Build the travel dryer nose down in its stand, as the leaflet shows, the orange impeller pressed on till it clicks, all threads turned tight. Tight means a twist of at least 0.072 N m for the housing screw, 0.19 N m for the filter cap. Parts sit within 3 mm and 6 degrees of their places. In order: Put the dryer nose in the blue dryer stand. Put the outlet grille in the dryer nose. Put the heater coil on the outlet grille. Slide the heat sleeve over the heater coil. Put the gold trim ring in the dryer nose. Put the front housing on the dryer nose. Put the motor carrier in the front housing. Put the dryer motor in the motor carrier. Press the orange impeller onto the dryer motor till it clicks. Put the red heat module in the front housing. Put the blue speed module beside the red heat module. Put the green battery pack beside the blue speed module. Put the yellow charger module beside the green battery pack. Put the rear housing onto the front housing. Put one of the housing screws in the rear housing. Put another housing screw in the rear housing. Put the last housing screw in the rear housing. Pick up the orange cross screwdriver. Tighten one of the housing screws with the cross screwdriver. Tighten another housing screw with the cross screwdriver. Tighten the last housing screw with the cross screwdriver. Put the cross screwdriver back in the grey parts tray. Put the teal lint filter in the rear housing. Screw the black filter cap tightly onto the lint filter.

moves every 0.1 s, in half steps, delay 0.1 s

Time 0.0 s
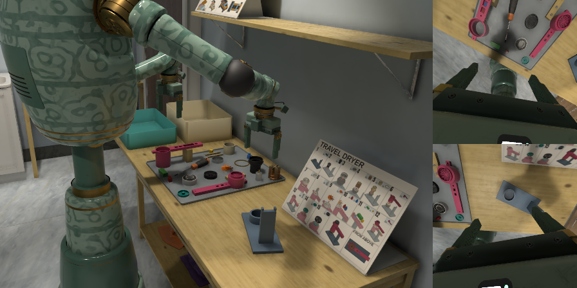C522 R544633555500600500570500429110e516556492 L459624628500600500571500429110e393589604

hold
Le494498519
L500498500e484496548
Le476490571
Le475482580
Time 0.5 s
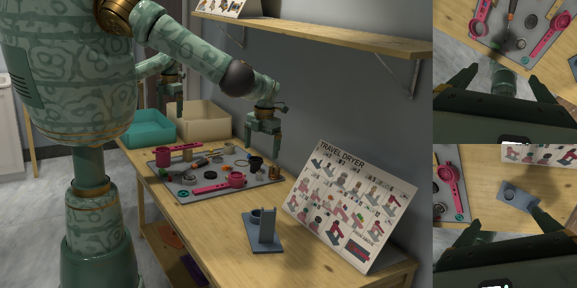C522 R544633555500600500570500429110e516556492 L459624628500600501571500429110e391588612

Le479472582
R498498499 Le483466582
Le489460581
L497500501e492466562
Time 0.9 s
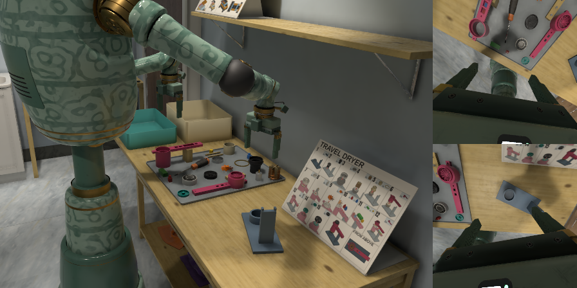C522 R544633555500600500570500429110e516556492 L459624628500600501570501429110e388584625

Le496480532
hold
hold
L481496505
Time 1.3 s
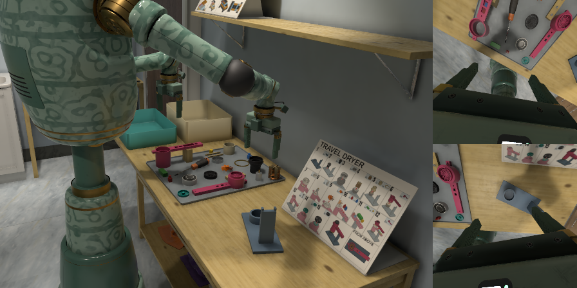C522 R544633555500600499570500429110e516556492 L459624628500600500570500429110e387579633

L460492514
L434490523
L420488528
L409486531
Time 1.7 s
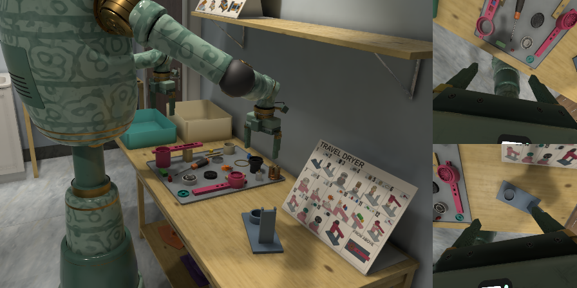C522 R544633555500600500570500429110e516556492 L449623631501600500570500429110e379580636

L406486532e408490524
L403486533e406486520
L403486533e405478518
L405486534e405470518
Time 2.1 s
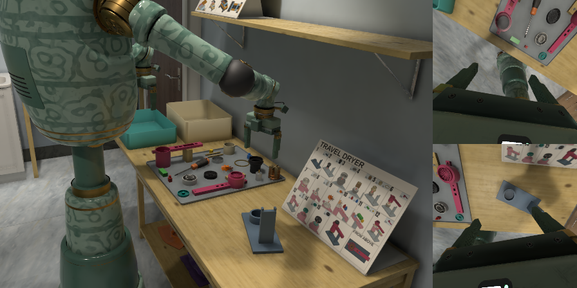C522 R544633555500600500570500429110e516556492 L428620639501600500570500429110e355576642

L405486534e405464513
L408486533e408460508
L414486530e415456505
L432490524e433462501
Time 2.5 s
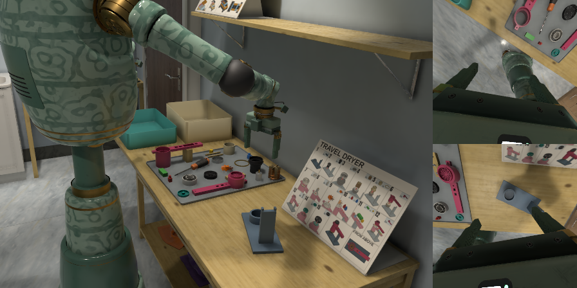C522 R544633555500600500570500429110e516556492 L411617645501600500570499429110e340570644

L453492517
L476496510
hold
hold
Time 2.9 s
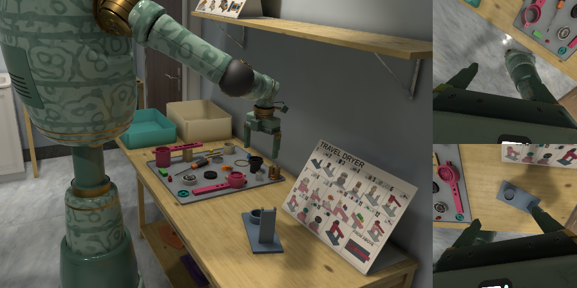C522 R544633555500600500570500429110e516556492 L402616648500600500571500429110e329564644

hold
Le499486511
Le499464527
Le498448536
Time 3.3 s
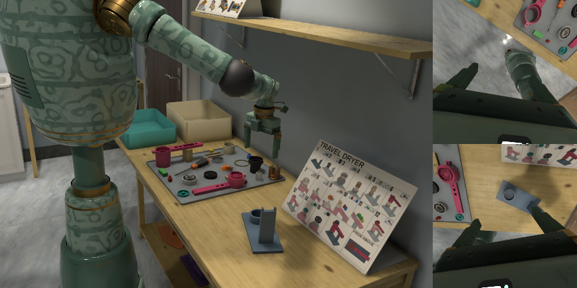C522 R544633555500600500570500429110e516556492 L402616648500600500570500429110e330563645

Le501446535
Le504448534
L498498499498498499500e507452529
L498498499e506454526
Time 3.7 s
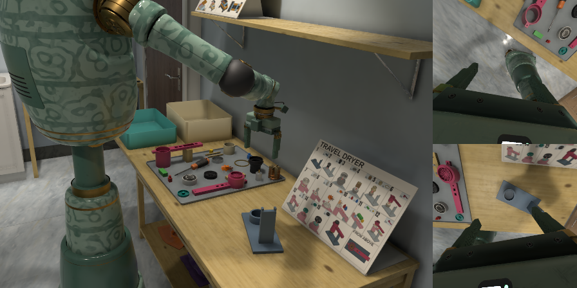C522 R544633555500600499570500429110e516556492 L402616648500600500570500429110e330552652

Le508456523
Le512460520
Le511464518
Le512466516
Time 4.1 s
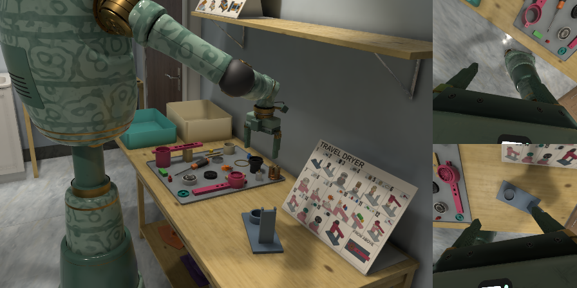C522 R544633555500600499570500429110e516556492 L402616648500600500571500429110e332543657

L501500498e514466517
Le516466516
Le513468514
hold
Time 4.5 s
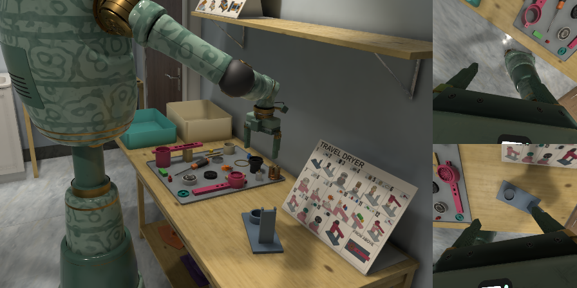C522 R544633555500600499570500429110e516556492 L402616649500600500571500429110e335535661

hold
hold
hold
R517508491 L499510518
R531518481 L499522538
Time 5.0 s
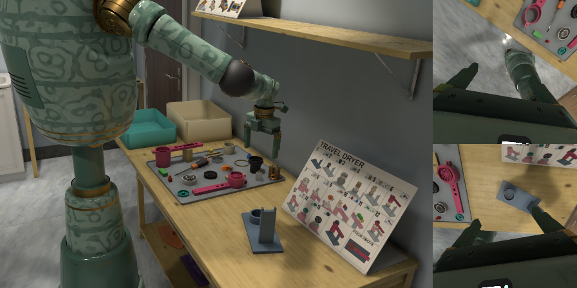C522 R544633555500600500570500429110e516556492 L402616649500600500571500429110e336534661

R538522478 L499536559
R532520479 L499544575
R520512488 L499550587
R507504495 L498552589e525512505
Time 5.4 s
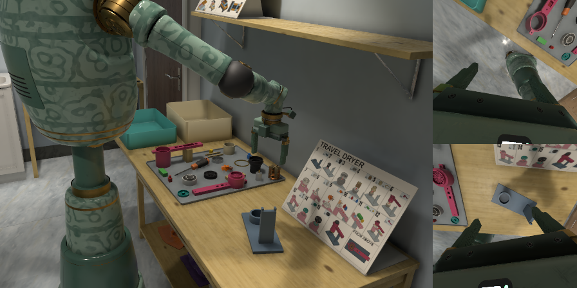C522 R551637550500600499570500429110e516557493 L402624662500600499571499429110e338537661

L499550587
L499546584
L499538566
L500526546
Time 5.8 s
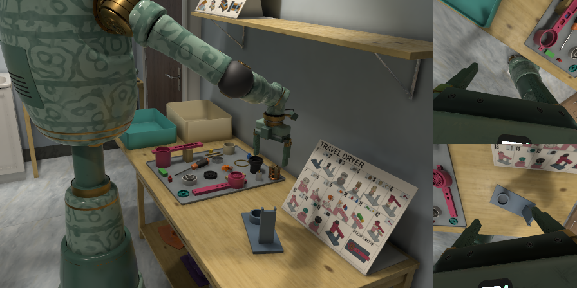C522 R552638550500600500570500429110e516557493 L402635679500600499571499429110e344541662

L501512523
L498502508
hold
hold
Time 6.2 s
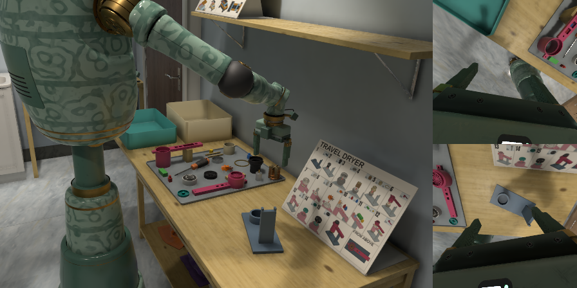C522 R552638550500600499570500429110e516557493 L402637684500600499571499429110e346542662

hold
R500498500
hold
Re502504497 Le497502501
hold
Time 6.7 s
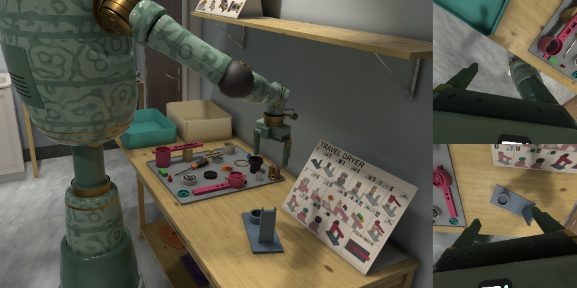C522 R552637550500600500570500429110e516557493 L402637684500600499571500429110e346542662

Re504508493 Le493506501
Re504508493 Le492508502
Re504512493 Le492510502
R500496500e504510493 Le493508501
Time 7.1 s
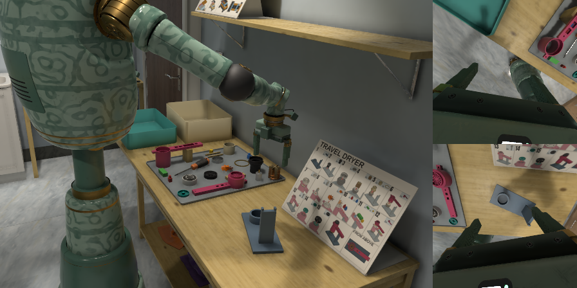C522 R552638550500600499570499429110e516558492 L402637684500600499571500429110e345543662

Re504510493 L500498500e491510500
Re505512491 L500498500e490512501
Re507516492 Le490514501
Re505518491 Le488516500
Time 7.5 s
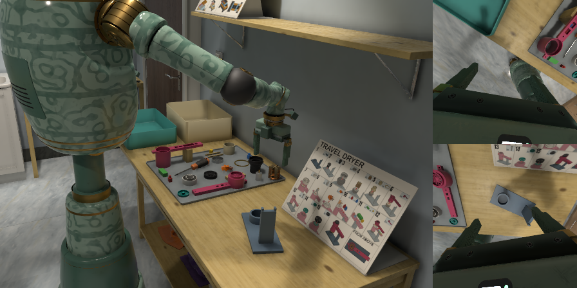C522 R552637550500600500570500429110e517561491 L402637684500600500571500429110e343545663

Re505516491 Le488516500
Re507518492 Le488518500
Re507520492 Le488520500
Re508522491 Le488522500
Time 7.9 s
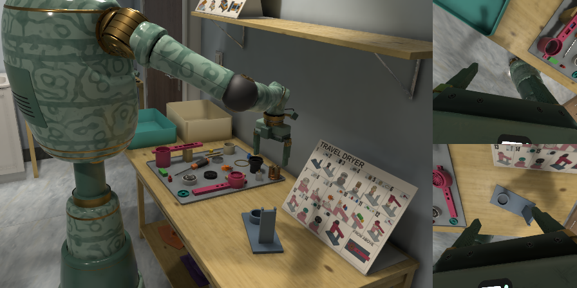C522 R552637550500600500570500429110e519565488 L402637684500600500571500429110e340550663

Re508522491 L501498498e488522500
Re507524492 Le487524499
Re507522492 Le487524499
R500498500e507524492 Le488526500
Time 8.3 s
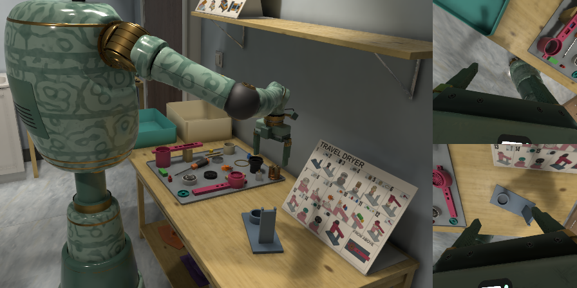C522 R552637550500600500570500429110e520570487 L402637684500600500571500429110e338555663

Re507524492 Le488528500
Re507524495 Le488528500
Re507524495 Le488528500
Re507526495 Le491530500
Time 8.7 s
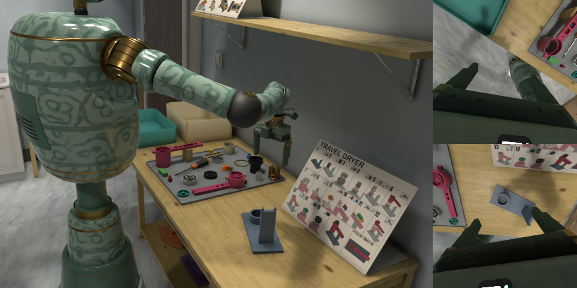C522 R552637550500600500570500429110e521574486 L402637684500600500571500429110e336559663

Re507526495 Le491530500
Re507526495 Le491530500
Re507526495 Le491532500
Re506528497 Le493534501
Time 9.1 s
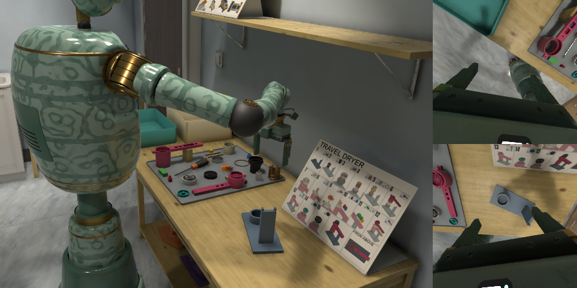C522 R552637550500600500570500429110e523581484 L402637684500600500571500429110e334567663

Re506526497 L499500497498500499500e493532501
Re508526498 Le493530501
Re507528499 L500500500500500500500e495532502
Re507528499 Le496534503
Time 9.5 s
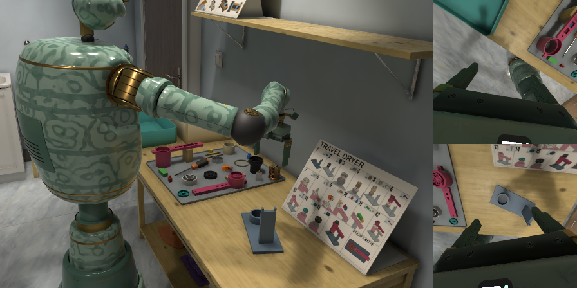C522 R552637550500600500570500429110e525586484 L402637684501600500571499429110e332574663

R501498498e507526499 Le496534503
Re507526499 L499500497e496534503
Re508526502 Le498534503
Re508526502 Le501534503
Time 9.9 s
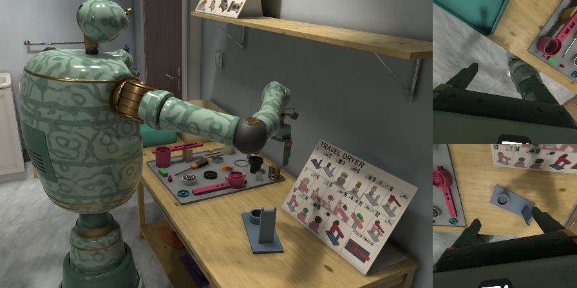C522 R552637550500600500570500429110e526590484 L402637684500600500571500429110e332579664

Re508526502 Le501534503
Re508526502 Le501534503
Re508526502 Le503534504
Re507524504 Le503534506
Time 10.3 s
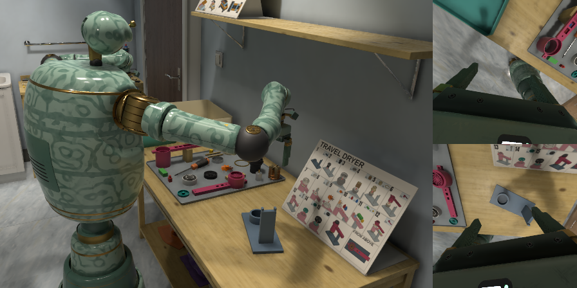C522 R552637550500600500570500429110e528597484 L402637684500600500571500429110e332588664

Re507522504 Le504530505
R498502499e507520504 Le504526505
R498502499e507520504 Le504526505
Re507520504 L500502500e504528505
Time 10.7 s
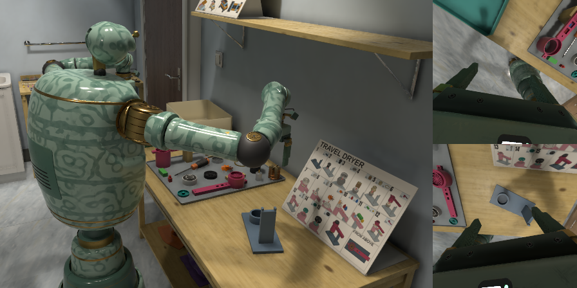C522 R552637550500600500570500429110e529602485 L402637684500600500571500429110e332594665

Re509520505 Le504528505
Re509522505 Le505532507
Re508522507 Le507532508
Re506518506 Le505526507
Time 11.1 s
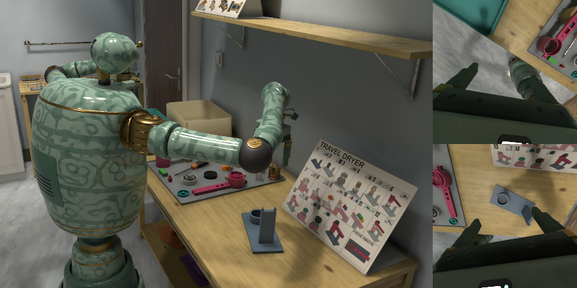C522 R552637550500600500570500429110e531605485 L402637684500600500571500429110e333599666

Re506514506 L499500497e504518505
Re505512503 Le504516505
R500502500
Re503508502 Le503512504
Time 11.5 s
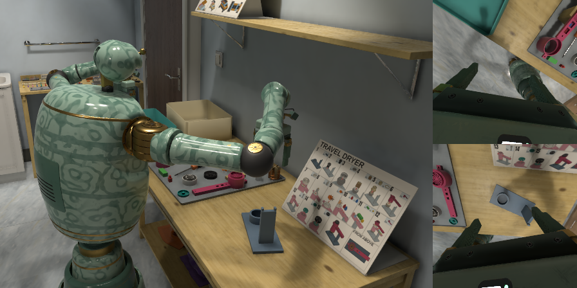C522 R552637550500600500570500429110e532608486 L402637684500600500571500429110e334604667

hold
hold
L500500500
Re501506503 Le503508504
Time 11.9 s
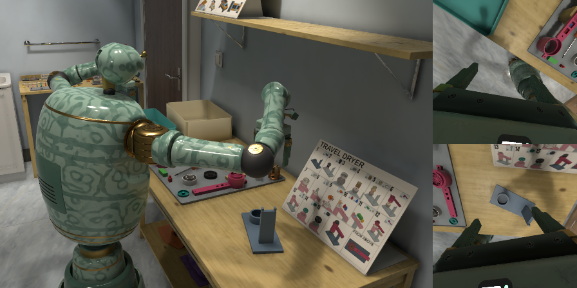C522 R552637550500600500570500429110e532609486 L402637684500600500571500429110e335605668

hold
hold
hold
hold
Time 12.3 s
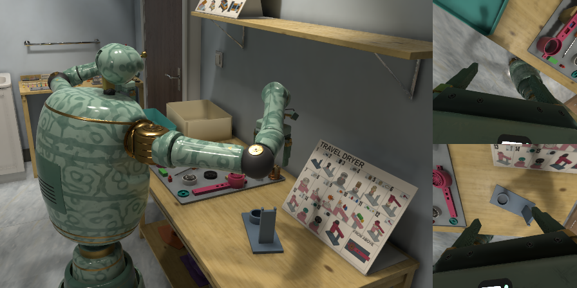C522 R552637550500600500570500429110e532610487 L402637684500600500571500429110e335606668

R481508505
R461516512e498496495
R438524520
R423530523500500500500
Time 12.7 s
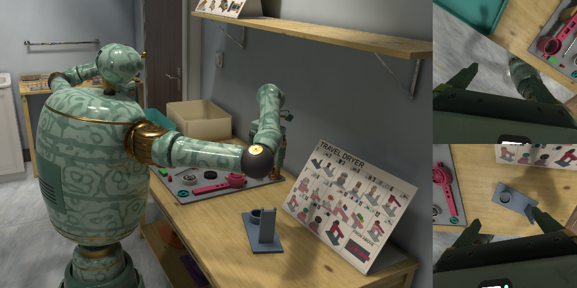C522 R545640553500600500570500429110e532610486 L402637684500600500571500429110e335607668

R414534527
R416532526
R433526522
R453518515
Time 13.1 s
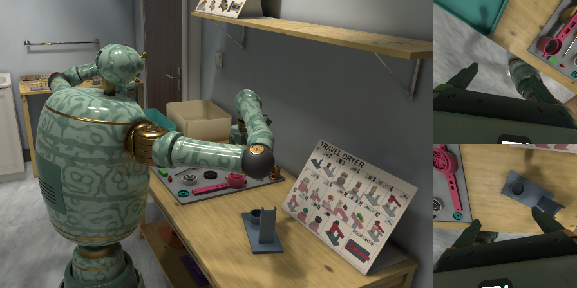C522 R530646558501600499570499429110e533611488 L402637684500600500571500429110e335606668

R475510507
hold
hold
hold
hold
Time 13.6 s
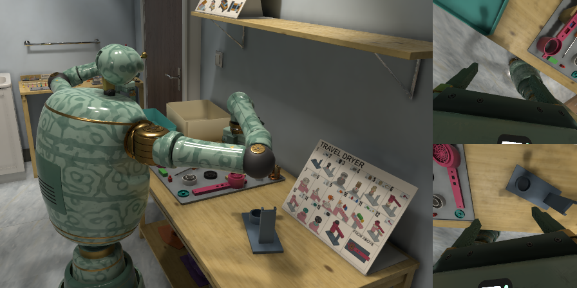C522 R525648559500600500570500429110e534611490 L402637684500600500571500429110e335606668

Re498484499
Re497472494
Re496468495
Re495468493
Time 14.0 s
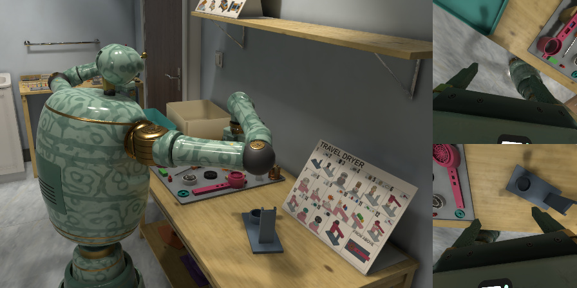C522 R525648559500600500570500429110e533607489 L402637684500600500571500429110e335607668

Re495468493
hold
hold
hold
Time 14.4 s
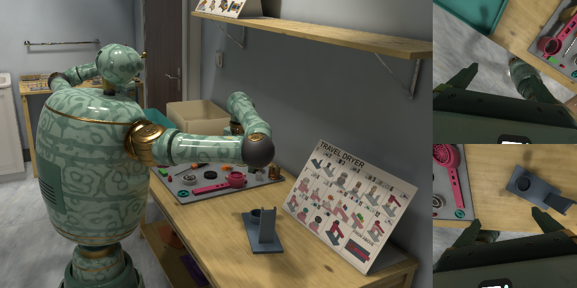C522 R525648559500600500570500429110e532603488 L402638684500600500571500429110e335606668

B500500498
B500500491
B500500482
B500500471
B500500462
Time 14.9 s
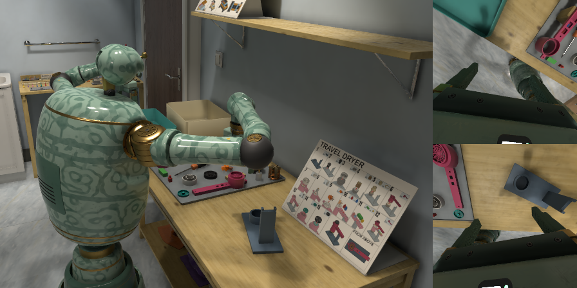C522 R526648555500600500568500426110e530603482 L407638684500600500568500427110e341606671

B500500453
B500500445
B500500438
B500500431
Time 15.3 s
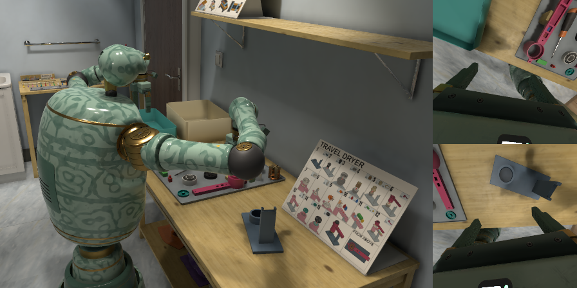C522 R526648540500600500558500419110e522603469 L424638682500600500559500419110e355606677

B500500425
B500500421
B500500418
B500500417
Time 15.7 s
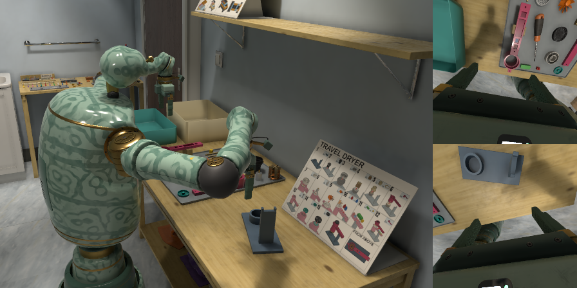C522 R522648510500600500537500407110e498603439 L457638673500600500538500407110e393606685

B500500416
B500500417
B500500417
B500500421
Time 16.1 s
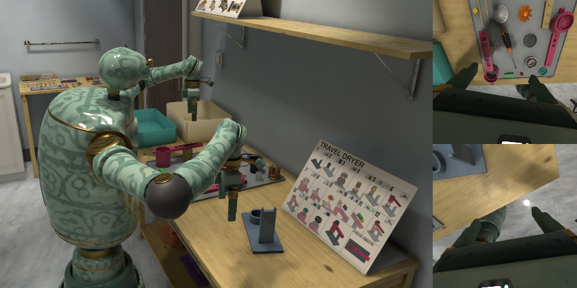C522 R512648485500600500517500401110e477603423 L483638658500600500517500401110e419606684

B500500425
B500500431
B500500437
B500500444
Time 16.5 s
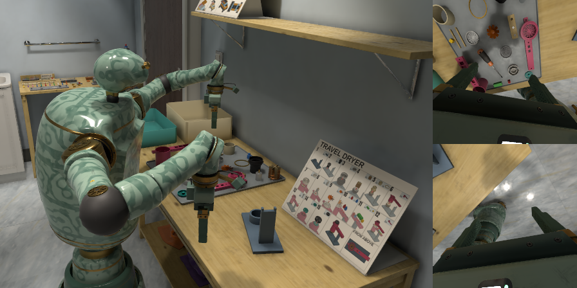C522 R495648460500600500492500400110e443603407 L509638635500600500493500400110e456606674

B500500452
B500500461
B500500470
B500500480
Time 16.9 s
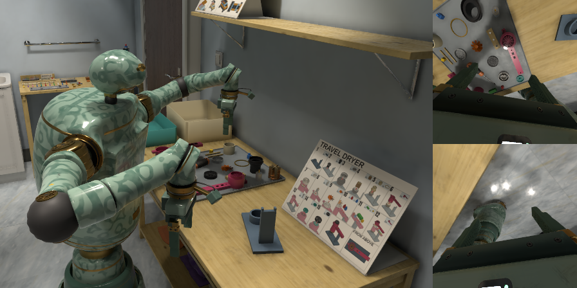C522 R484648449500600500480500402110e429603404 L519637621500600500481500402110e469606668

B500500490
hold
hold
L511512513
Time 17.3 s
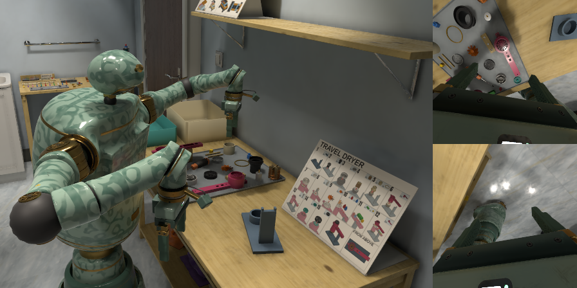C522 R481648446500600500477500403110e424603403 L522637617500600500477500403110e473606666

L524526527500502500468
L537542544
L547554556500502500500
L550560562501502498500
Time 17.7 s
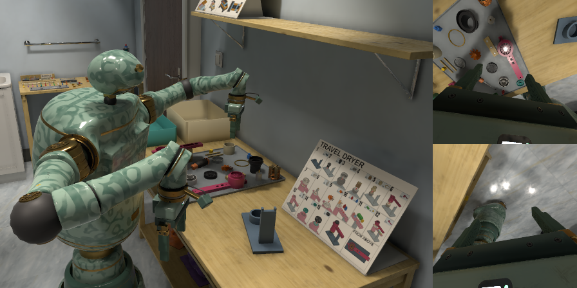C522 R481648446500600500477500403110e424603403 L528644623499600500476499403078e472609666

L552562563501502498500
L554564563501502498500
L554564563501504498500
L553564562
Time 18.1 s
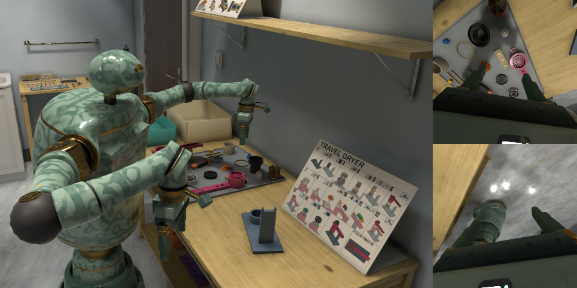C522 R481648447500600500477500403110e424603403 L537656635499600500475499403078e473611666

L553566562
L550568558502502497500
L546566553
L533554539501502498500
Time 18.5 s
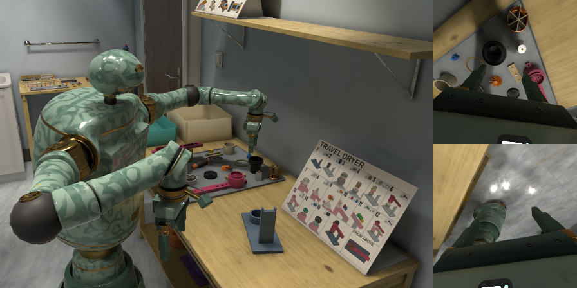C522 R481648447500600500477500403110e424603403 L548670647499600500473500404078e477615663

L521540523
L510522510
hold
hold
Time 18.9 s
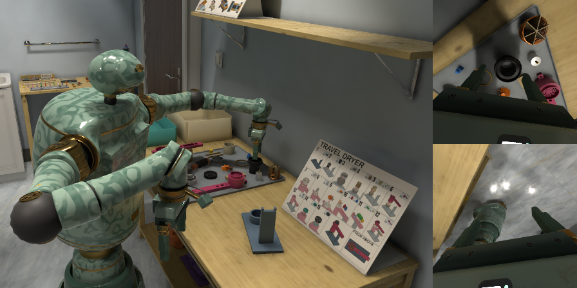C522 R481648447500600500477500403110e424603403 L553679653499600500472500404078e481618661

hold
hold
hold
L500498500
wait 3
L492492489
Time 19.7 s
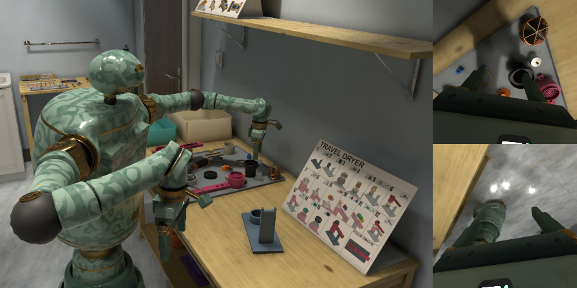C522 R481648447500600500477500403110e424603403 L553679653500600500472500404078e481618661

L483486477
L473490462498502499500
L466500454
L471508461
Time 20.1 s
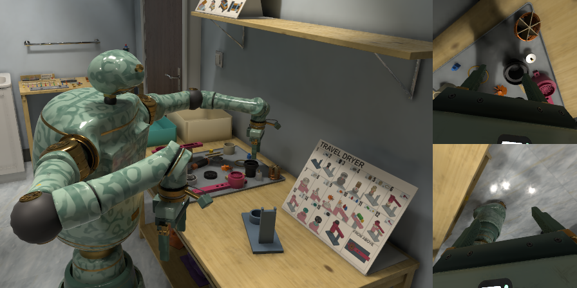C522 R481648446500600500477500403110e424603403 L549677647500600500471500404078e478617663

L481514473500500500500
L489510487
hold
hold
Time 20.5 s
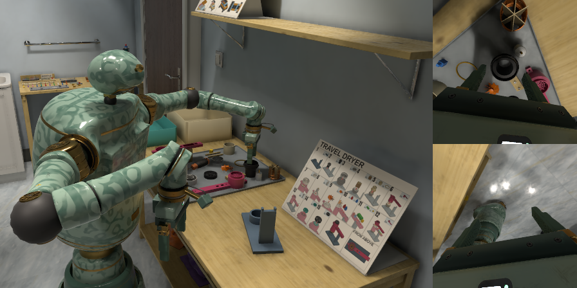C522 R481648447500600500477500403110e424603403 L546679642500600500472500404078e476617664

hold
L500512500
L500526500
L500530500
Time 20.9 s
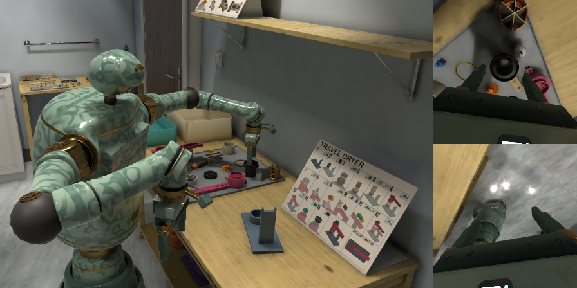C522 R481648446500600500477500403110e424603403 L546682642500600500472500404078e476618664

L499524502
L499512502
hold
hold
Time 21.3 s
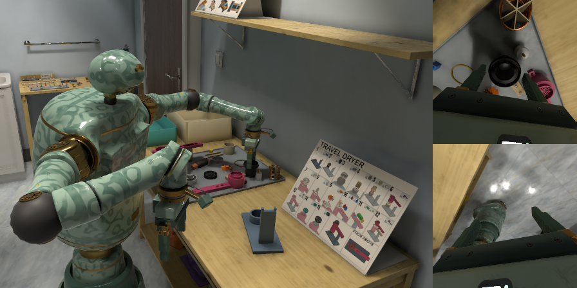C522 R481648447500600500477500403110e424603403 L546685642500600500471500404078e477619663

L500498500500500500478
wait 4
L498500499500500500490
hold
hold
